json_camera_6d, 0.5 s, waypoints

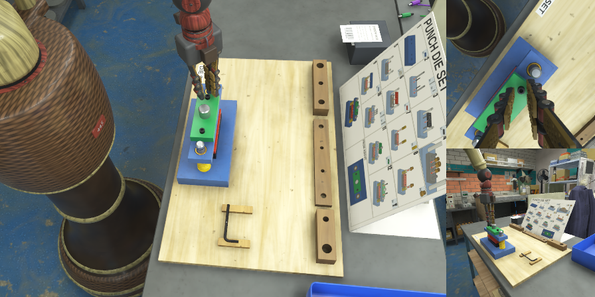R -42 -146 975, 6 54 84, 82 -50 27, 20. Base. Camera 1774, -5 -54 -84
{"arm": {"position": [-0.042, -0.146, 0.975], "rotation": [-0.565, -0.675, 0.475, 0.823, -0.502, 0.265], "gripper": 0.020}, "base": [0.000, 0.000, 0.000]}

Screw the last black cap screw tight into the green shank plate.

{"arm": {"position": [-0.041, -0.145, 0.974], "rotation": [-0.973, 0.217, -0.076, -0.223, -0.809, 0.543], "gripper": 0.020}, "base": [0.000, 0.000, 0.000]}
